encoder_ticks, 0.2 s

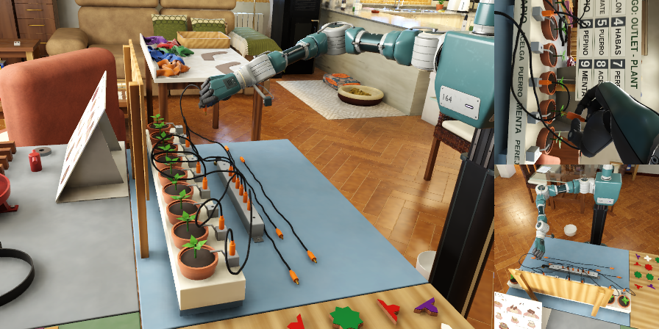R joints 87 70 -101 89 31 -20 9, 682 -422 1004, 59 -49 -64, 74 66 17, 0, tips 18 36 106, 19 56 108, 7 45 63, -11 43 55, -22 42 51. Torso joints 716. Base. Camera 998 841 1414, -32 -85 -42, -94 33 5
3033,2847,899,3055,2401,1822,2152,0,18,36,106,19,56,108,7,45,63,-11,43,55,-22,42,51,716,0,0,2048

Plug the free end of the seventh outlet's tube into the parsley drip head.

3025,2823,877,2925,2389,1943,2087,0,20,54,94,23,38,95,7,46,62,-11,43,55,-22,41,51,716,0,0,2048
